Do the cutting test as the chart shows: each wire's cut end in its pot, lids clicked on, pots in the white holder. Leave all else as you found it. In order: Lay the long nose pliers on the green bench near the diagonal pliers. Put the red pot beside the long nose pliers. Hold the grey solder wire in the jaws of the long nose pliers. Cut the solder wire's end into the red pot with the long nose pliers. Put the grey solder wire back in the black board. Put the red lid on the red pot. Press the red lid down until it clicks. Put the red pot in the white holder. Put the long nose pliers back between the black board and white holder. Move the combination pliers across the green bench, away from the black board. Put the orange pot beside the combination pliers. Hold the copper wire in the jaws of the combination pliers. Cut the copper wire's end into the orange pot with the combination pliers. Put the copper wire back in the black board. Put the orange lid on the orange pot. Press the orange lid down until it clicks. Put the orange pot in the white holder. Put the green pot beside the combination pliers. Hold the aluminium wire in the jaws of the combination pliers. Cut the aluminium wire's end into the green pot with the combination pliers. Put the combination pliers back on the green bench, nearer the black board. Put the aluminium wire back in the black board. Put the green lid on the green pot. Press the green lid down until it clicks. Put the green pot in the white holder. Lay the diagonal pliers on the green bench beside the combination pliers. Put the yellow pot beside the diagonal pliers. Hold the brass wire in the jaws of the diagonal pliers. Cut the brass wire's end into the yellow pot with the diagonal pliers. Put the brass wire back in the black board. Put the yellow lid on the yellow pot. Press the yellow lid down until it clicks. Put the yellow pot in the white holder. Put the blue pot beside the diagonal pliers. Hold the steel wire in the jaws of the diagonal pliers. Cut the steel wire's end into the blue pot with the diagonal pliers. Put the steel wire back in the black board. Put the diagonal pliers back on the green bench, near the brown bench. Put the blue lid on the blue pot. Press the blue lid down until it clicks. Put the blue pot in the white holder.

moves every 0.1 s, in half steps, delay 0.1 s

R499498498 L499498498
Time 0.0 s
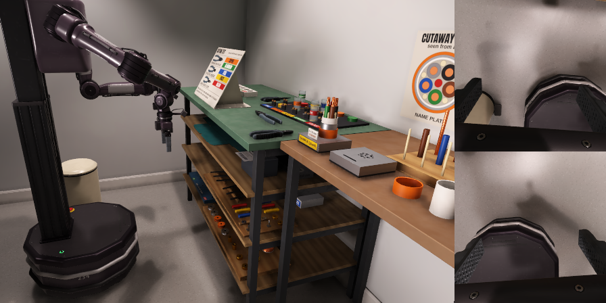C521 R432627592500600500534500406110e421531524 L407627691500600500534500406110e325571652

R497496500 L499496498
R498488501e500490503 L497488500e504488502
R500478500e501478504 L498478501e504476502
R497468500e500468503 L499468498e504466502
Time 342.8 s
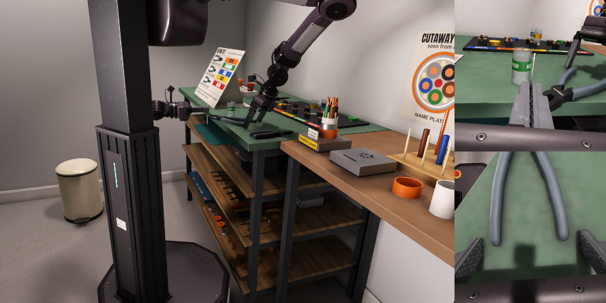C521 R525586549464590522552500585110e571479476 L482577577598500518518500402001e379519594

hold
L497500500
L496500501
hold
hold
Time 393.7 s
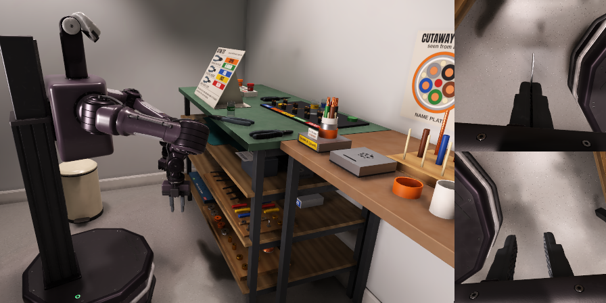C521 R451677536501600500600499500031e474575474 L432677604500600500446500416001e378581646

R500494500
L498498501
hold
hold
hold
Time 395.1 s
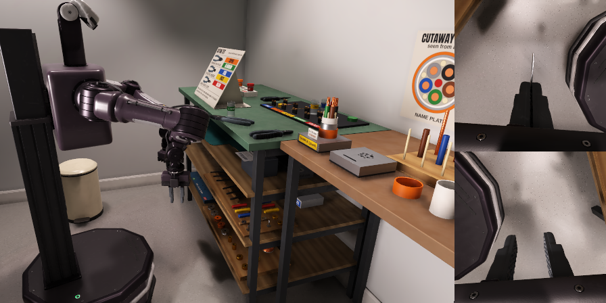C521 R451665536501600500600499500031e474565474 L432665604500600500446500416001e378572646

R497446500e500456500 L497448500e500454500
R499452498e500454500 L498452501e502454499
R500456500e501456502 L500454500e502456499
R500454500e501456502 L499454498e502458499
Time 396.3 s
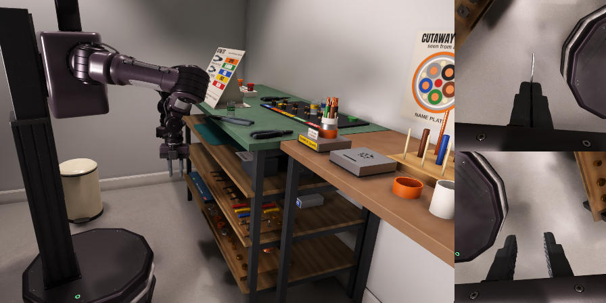C521 R451636536500600500600500500031e474536473 L432636604500600500446500416001e378543646

R500458500e501458502 L499458498e503458497
R500458500e500460503 L497458500e502458499
R497456500e501458502 L498456501e502458499
R497456500e501458502 L498456501e502460499
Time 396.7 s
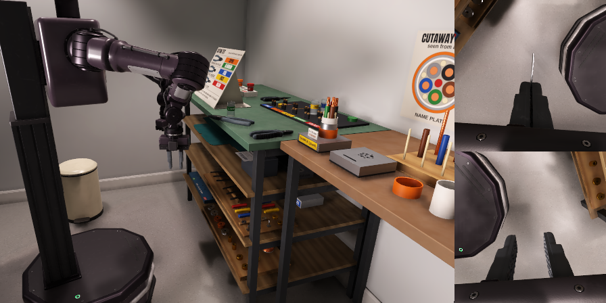C521 R451627536501600500600499500031e474527473 L432627604500600500446500416001e378534646

R497458500e500460503 L499458498e502462499
R499456498e501460502 L499458498e502460499
R500462500e500462503 L499460498e503462497
R500460500e500460503 L497458500e502460499
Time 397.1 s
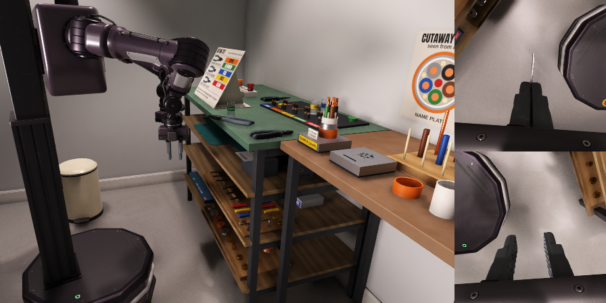C521 R451618536501600500600499500031e474518473 L432618604500600500446500416001e378525646

R497456500e501458502 L497456500e502458499
R497456500e501460502 L498458501e503458497
R499458498e501460502 L497458500e503460497
R499460498e500460503 L499460498e503462497
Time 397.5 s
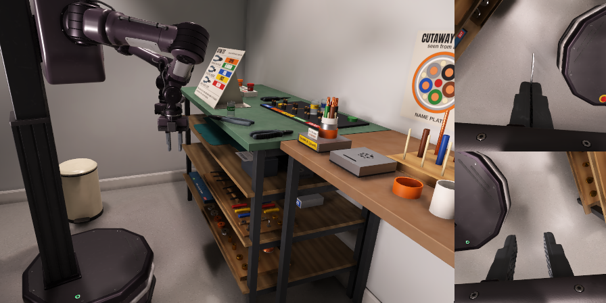C521 R451608536501600500600499500031e474509473 L432609604500600500446500416001e377515646

R497456500e500458503 L499456498e503460497
R498456501e500458503 L500456500e503456497
R497456500e500456503 L498454501e502456499
R499456498e501456502 L497454500e502456499
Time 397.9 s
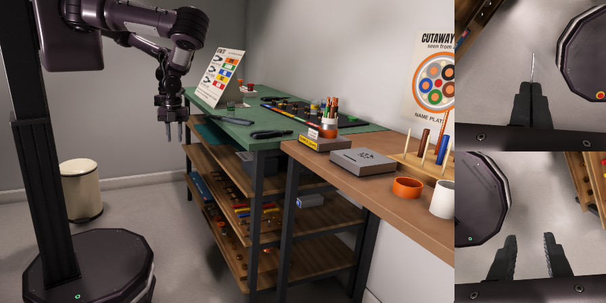C521 R451599536501600500600499500031e474500473 L432599604500600500446500416001e378506646

R499456498e501458502 L497456500e502458499
R497458500e501460502 L499458498e503460497
R497454500e501458502 L499456498e503458497
R500456500e500458503 L497456500e503458497
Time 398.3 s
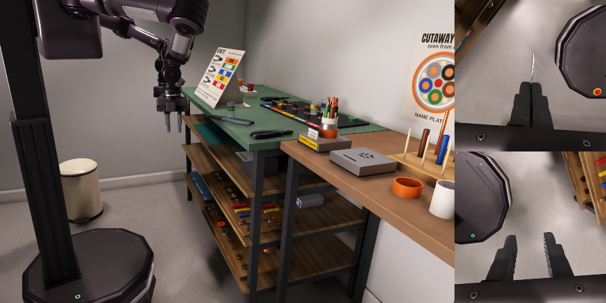C521 R451590536500600500600500500031e474490473 L432589604500600500446500416001e377497646

R499456498e500456503 L497456500e502458499
R497458500e500458503 L497458500e503458497
R497464500e501460504 L499464498e503460497
R497470500e501466504 L499470498e505466496
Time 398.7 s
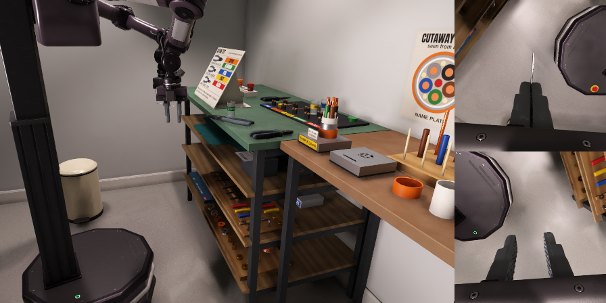C521 R451580536501600500600499500031e474480473 L432580604500600500446500416001e377487646

R497476500e500474503 L497476500e503474497
R497482500e500482503 L497482500e502484499
R499488498 L497488500e502492499
hold
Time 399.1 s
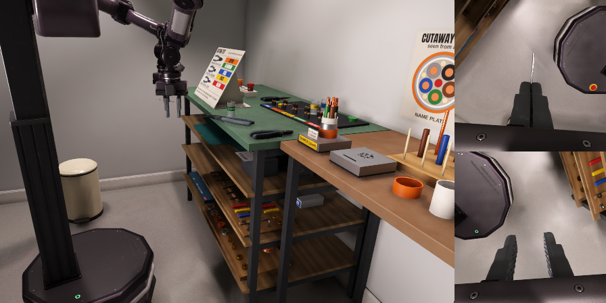C521 R451576536500600500600500500031e474474474 L432576604500600500446500416001e378481646

hold
R495496504500498500470 L496498498500498497500
R487492519500484500500 L490498498494494487500
R479488537500468500500 L480498499485488476500
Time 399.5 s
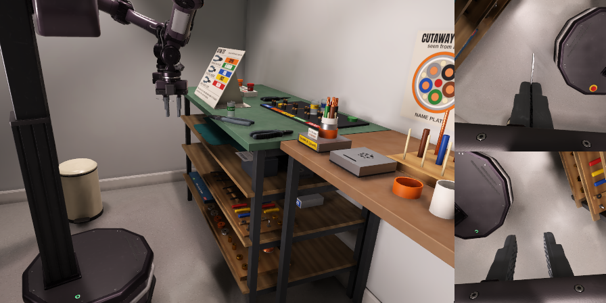C521 R450576536500600500600500502031e474474474 L432576603502600499447501416001e377481646

R470484555500462500500 L472498501482484470500
R464482565500462500500 L467498502484484469500
R461482568500464500500 L464498502484484469500
R462482567500464500500 L460496500484484469500
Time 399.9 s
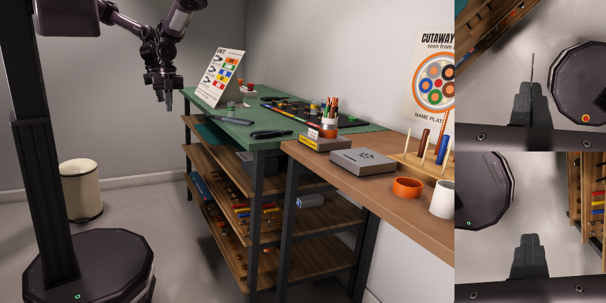C521 R444573549500600500595500530000e475474487 L426576604524596489457501410001e357482653

R464482565500462500500e492488583 L459496498485484468500
R464482565500462500500 L460496500488484468500
R464484565500462500500 L460496503488484468500
R464484565500464500500 L460494503490482467500
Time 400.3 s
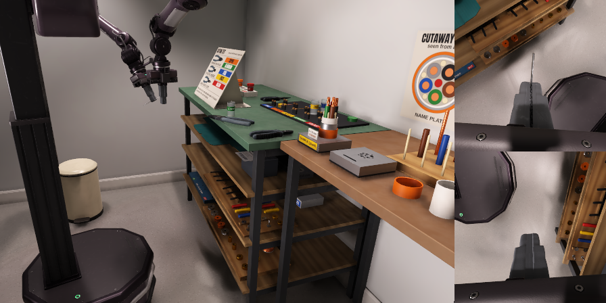C521 R436569564500600500583500556000e473473505 L417575604548586484468500405001e331480655

R465482564500464500500e476484571 L460494503491482465500
R469484559500462500500e472466572 L462494501491484465500
R474486549500462500500e473466560 L461492504493484464500
R480488538503466500500e478476542 L460492506494482466500
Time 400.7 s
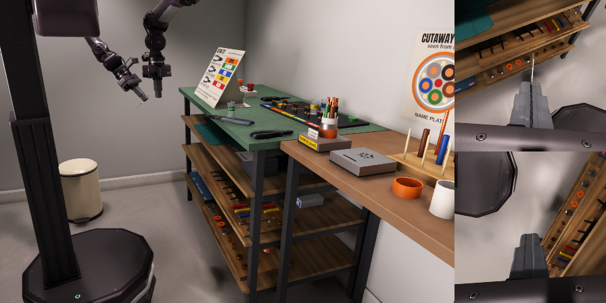C521 R428566578500600499563501578000e467469521 L408574605570570486481500402001e315477651

R490494519503480500500e489492520 L460492506496482464500
L461490507497484463500
L460490506498484464500
R499500496500500500500 L460492506498482464500
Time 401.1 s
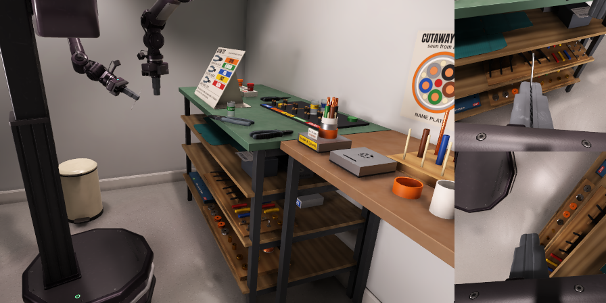C521 R426565582500600500553500585000e464466527 L399573607587549494493500400001e311480649

L458492507500482466500
R499498498 L458492507500482466500
L461490507501482465500e494566463
L467490505504484465500e479564452
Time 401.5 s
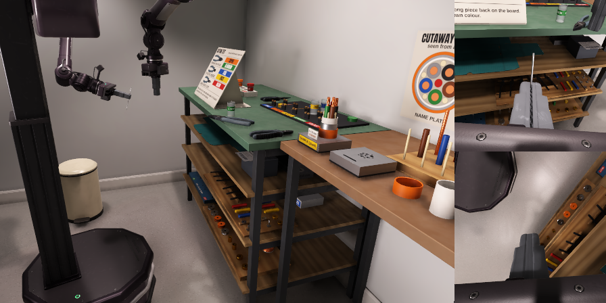C521 R426565582500600500553500585000e464466527 L389572609597525505506500400001e312492645

L473490502504484468500e463556442
L480490501504486470500e447546432
L484494503503488479500e453528443
Le477512470
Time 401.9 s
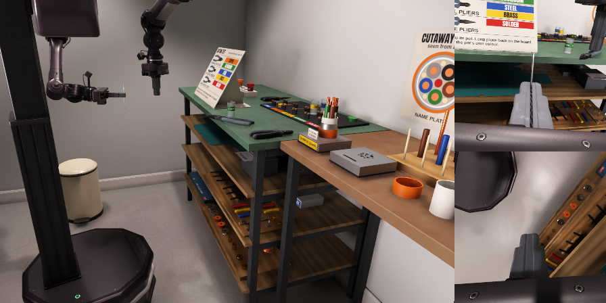C521 R426565582500600500553500585000e464466527 L384570610599502516516500401001e304504633

hold
hold
L499500498
L497498497 B502498500
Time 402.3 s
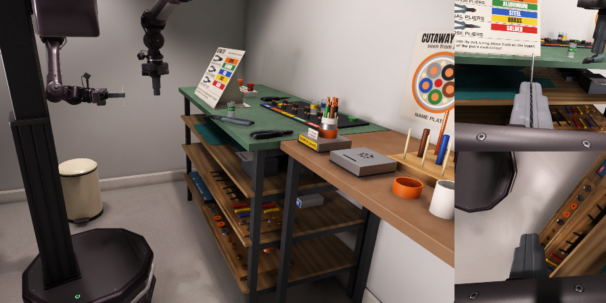C521 R426565583500600500553500585000e464465527 L383570610598500518518500402001e301505629

B507493500
B514485500
B521477501
B527470501
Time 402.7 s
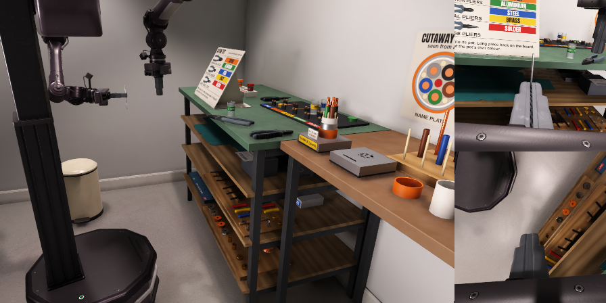C521 R431564581500600500553500585000e469465526 L388570609598500518518499402001e305505628

B533464501
B537459500
B540455501
B543453501
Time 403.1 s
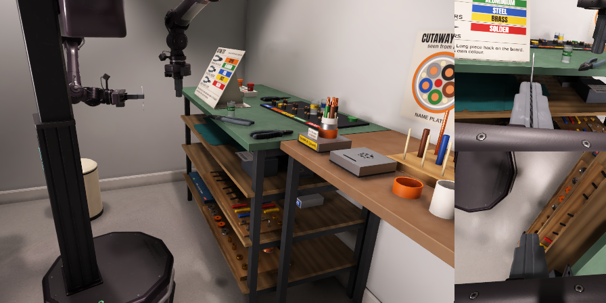C521 R454565575500600500553500585000e489465520 L411570603598500518518500402001e325505622

B544452501
B544452501
B543453501
B541455501
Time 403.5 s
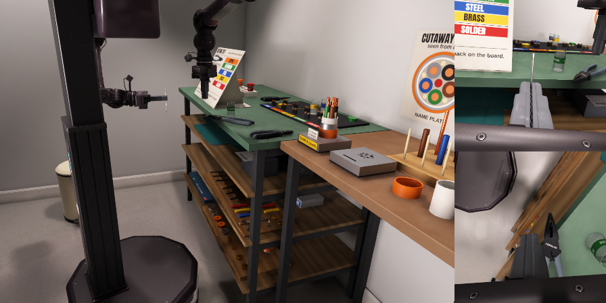C521 R482565567500600500552500585000e516465513 L438570595598500519519500402001e352505614

B537459501
B532464501
B527471500
B521478500
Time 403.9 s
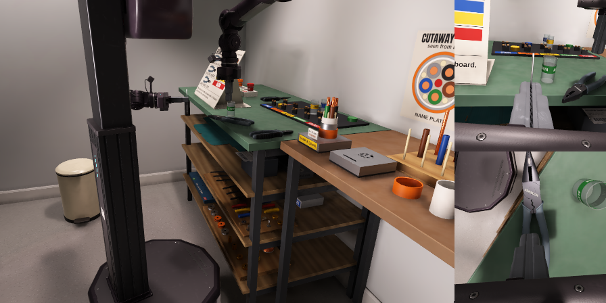C521 R504565561500600500552500585000e540465507 L461570588598500519519500402001e376505607

B514485501
B507492501
hold
hold
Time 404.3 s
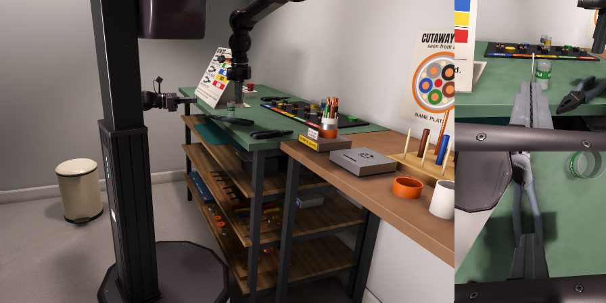C521 R512565559500600500552500586000e550465504 L468570587598500519519500402001e385505604

hold
hold
hold
hold
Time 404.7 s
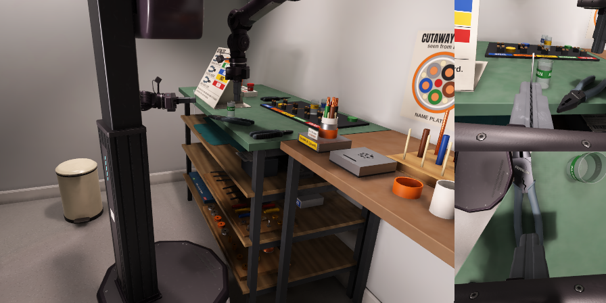C521 R511565560500600500552500586000e550465504 L467570587598500519519500402001e385505604

hold
hold
R499502496
R508522491
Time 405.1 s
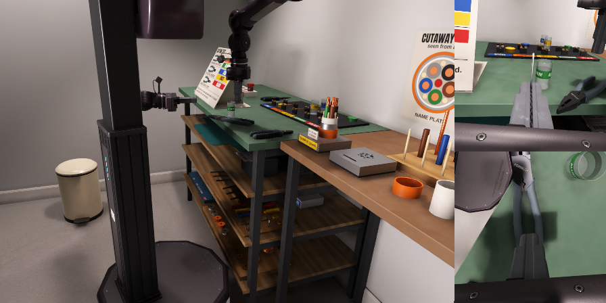C521 R511565559500600500552500586000e550465504 L468570587598500519519500402001e385505604

R515544484
R517558480
R516560481
R511552485 L500498497
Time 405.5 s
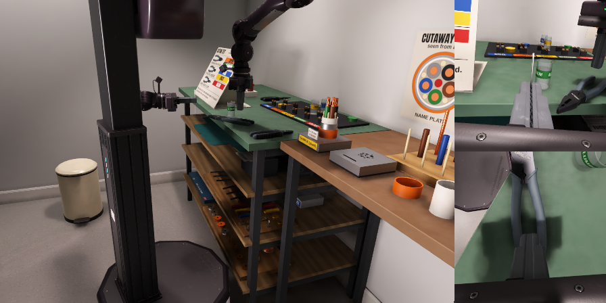C521 R514575556500600500552500586000e550470503 L468570587598500519519500402001e385505604

R505542490
R502536496
R500530497
R499518496
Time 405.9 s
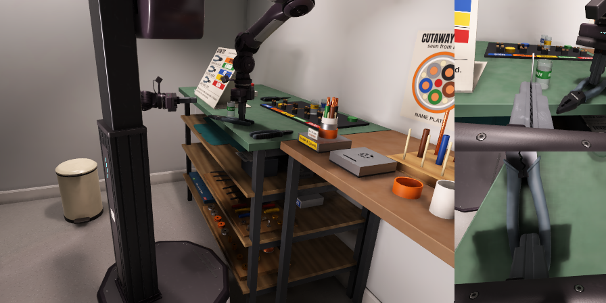C521 R516585555500600500552500586000e550476502 L468570587598500519519500402001e385505604

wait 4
R500498497
hold
hold
R500498497500500500531
hold
hold
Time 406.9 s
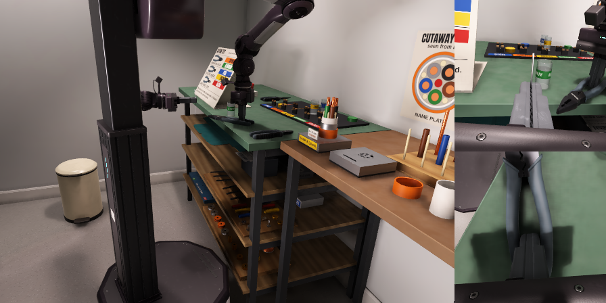C521 R516586555500600500552500586000e549477502 L468570587598500519519500402001e385505604

hold
hold
hold
hold
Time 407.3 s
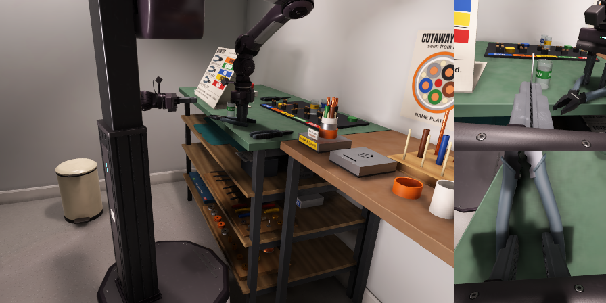C521 R516586555500600500552500586031e549477502 L468570587598500519519500402001e385505604

hold
R497476497e504484499
R497456497e507470499
R500466497
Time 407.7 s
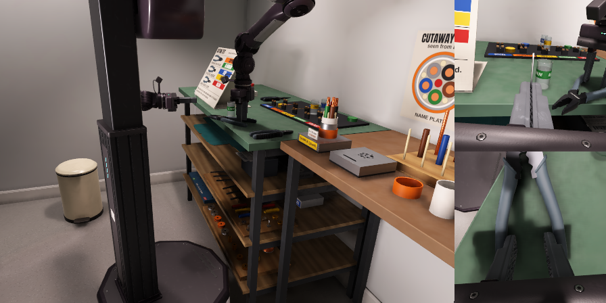C521 R516583555500600500552500586031e550476502 L468570587598500519519500402001e385505604

hold
hold
hold
hold
R499482498508500512540
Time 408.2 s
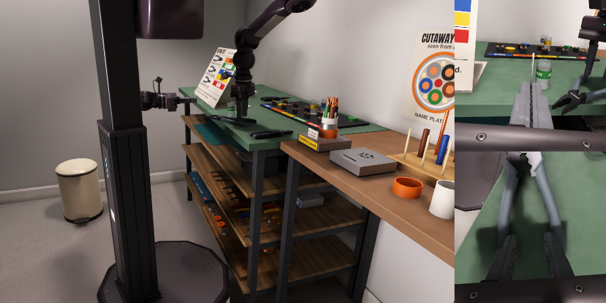C521 R516580555500600500552500586031e551473501 L468570587598500519519500402001e385505604

R500462497517500525540
R509452492519500528540
R514456488518500527540
R508472493510500518540
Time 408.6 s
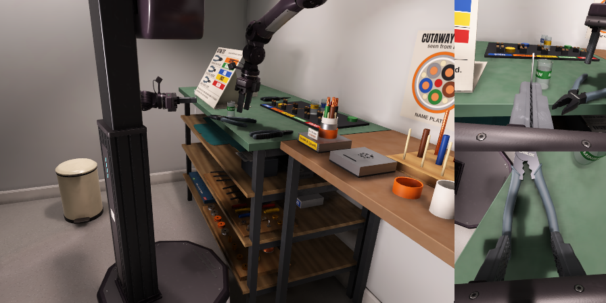C521 R517572554483598511552500585054e557471489 L468570587598500519519500402001e385505604

R500490497504500507540
R497498500500500500535
hold
R499500498500500500500
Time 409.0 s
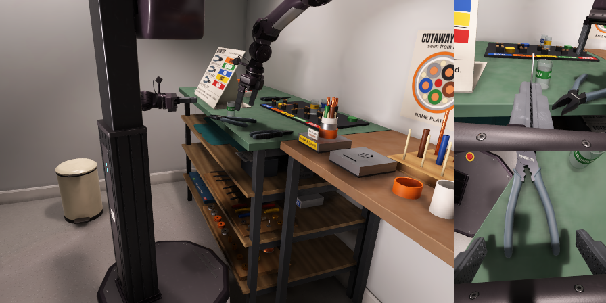C521 R517570554478597513552500586109e559470483 L468570587598500519519500402001e385505604

hold
hold
hold
hold
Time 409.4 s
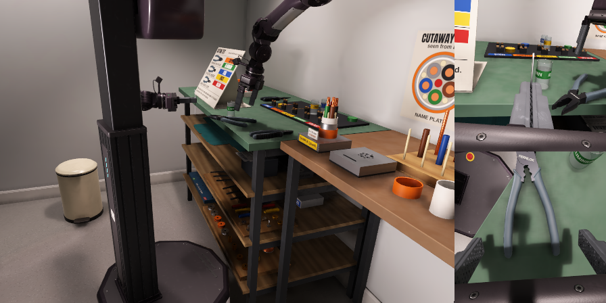C521 R517570554478597513552500586110e559470483 L468570587598500519519500402001e385505604

R514514488507502508500 L516510488500502500500
R527528477510504515500 L534522476500504500500e502524477
R532536473511504519500 L546528468502504499500e498530464
R529538475513502518500 L548530464e500532463
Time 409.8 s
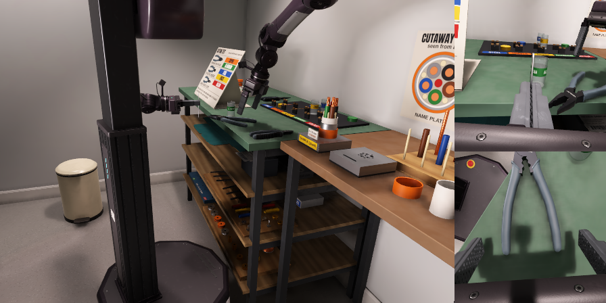C521 R521574551471594518553500585110e560473477 L473573584598500517517499402001e386508602

R518536484509502511500 L540522470501502502500e501524470
R509532492 L530512480
R502530496 L515504490
R499530498 L503500497
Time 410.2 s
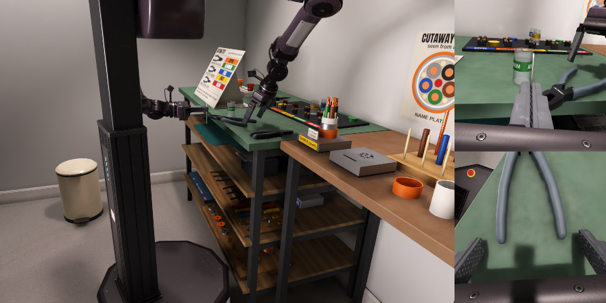C521 R525582548465591523554500584110e560478470 L482577578599500516516500401001e386514595

R499518498500500500500
hold
hold
hold
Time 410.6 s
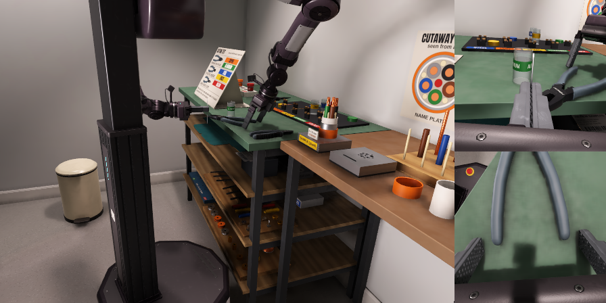C521 R525586548465591523554500584110e559480471 L481577578599500516516500401001e386514595

hold
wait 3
L511498488
L526498481
L533500477
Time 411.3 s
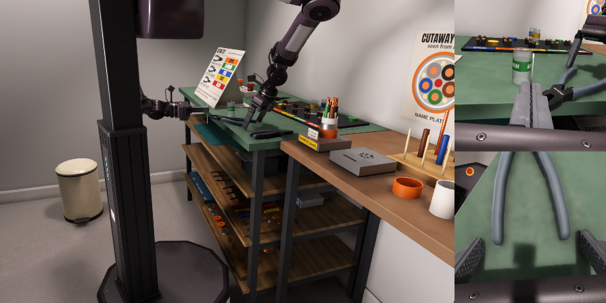C521 R525586548465591523554500584110e559480471 L482577577599500516516500401001e387514595

L530500477
L527498479
L524498482499502498500
L512500490
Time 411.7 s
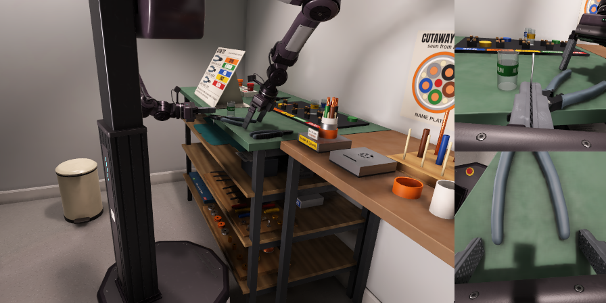C521 R525586548465591523554500584110e559480471 L490577573599500516516500401001e389517593

L502500496500500500500
hold
hold
R499500498500500500494
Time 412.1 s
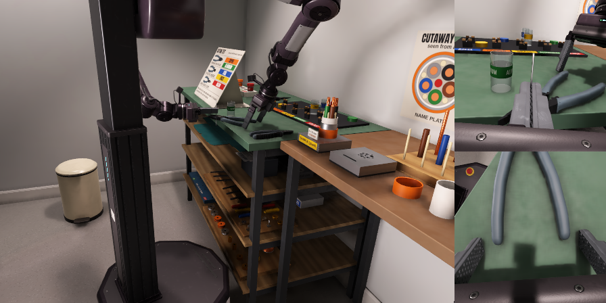C521 R525586548465591523554500584110e559480471 L491577572599500516516500401001e390518593

hold
hold
R499498498
R499498498500500500494
R499498498500500500494
